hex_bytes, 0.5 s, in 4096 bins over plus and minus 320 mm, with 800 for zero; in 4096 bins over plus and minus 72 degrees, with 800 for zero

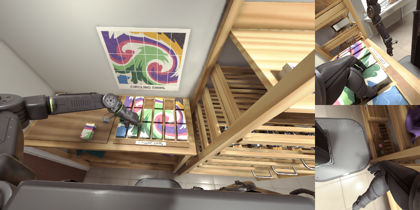R 218 975 -55, 32 80 -51, -43 60 68, 81, tips 13 -10 103, 18 89 104, 3 90 105, -11 90 102, -24 88 86. L -129 579 273, -1 98 -21, -100 0 5, 31, tips 12 -10 105, 12 -68 105, 5 -38 53, -8 -36 46, -19 -36 42. Base. Camera 1488, 0 80 60, 100 0 0

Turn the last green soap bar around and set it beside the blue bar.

8008008008008008000008008008008008008008008008008008008008008008007FD7FF813800800800CF5800800800800800800800800800800800800800800800800800800
